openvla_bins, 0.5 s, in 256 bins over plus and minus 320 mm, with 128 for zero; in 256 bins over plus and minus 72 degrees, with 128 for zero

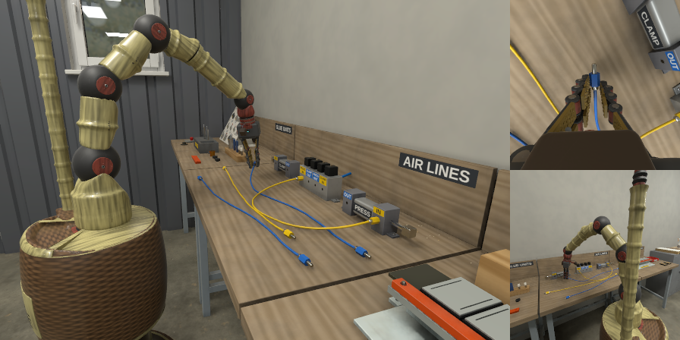R -4 -33 1291, 15 91 38, 97 -6 -23, 16. Base. Camera 365, 0 -97 -25

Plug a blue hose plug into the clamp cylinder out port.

150 131 124 135 184 151 0 128 128 128
